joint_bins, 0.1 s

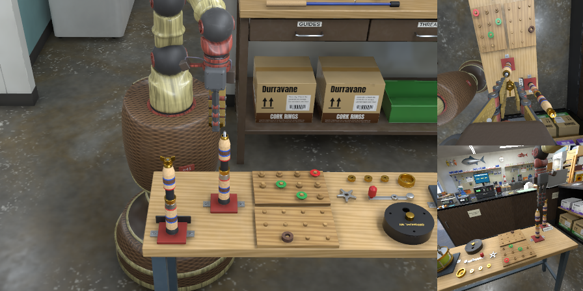R joints 3 5 19 77 0 78 -67, 601 -28 302, 1 0 -100, 90 -43 1, 17. Torso joints 52. Base. Camera 1798 -462 1153, -76 28 -59, 34 94 0

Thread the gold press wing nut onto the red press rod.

126 128 128 128 128 128 129 19 128 128 128 128
